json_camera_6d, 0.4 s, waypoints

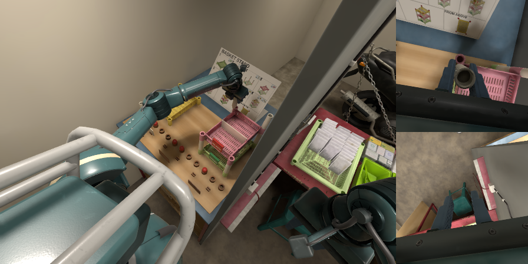R 210 208 388, -6 58 81, -59 -68 44, 32. L 183 -156 896, 27 29 92, 70 59 -39, 23. Base. Camera 897, 5 -58 -82
{"right": {"position": [0.210, 0.208, 0.388], "rotation": [-0.807, 0.454, -0.377, -0.588, -0.678, 0.442], "gripper": 0.032}, "left": {"position": [0.183, -0.156, 0.896], "rotation": [0.660, -0.750, 0.044, 0.702, 0.595, -0.392], "gripper": 0.023}, "base": [0.000, 0.000, 0.000]}

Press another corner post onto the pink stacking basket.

{"right": {"position": [0.210, 0.208, 0.388], "rotation": [-0.807, 0.454, -0.377, -0.588, -0.678, 0.441], "gripper": 0.032}, "left": {"position": [0.196, -0.163, 0.912], "rotation": [0.659, -0.751, 0.044, 0.702, 0.594, -0.392], "gripper": 0.001}, "base": [0.000, 0.000, 0.000]}
